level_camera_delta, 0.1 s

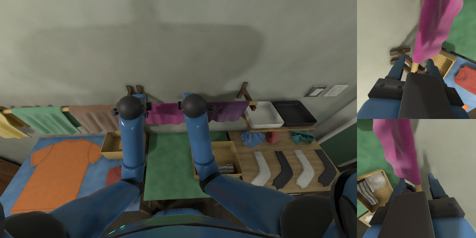R 40 469 458, -4 71 71, -4 -71 71, 61. L -157 469 449, -4 71 70, 4 70 -71, 59. Base. Head -3 52. Camera 1759, 0 78 62, 100 0 0

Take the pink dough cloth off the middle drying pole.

R501503503500500500497 L500503503 B500500500
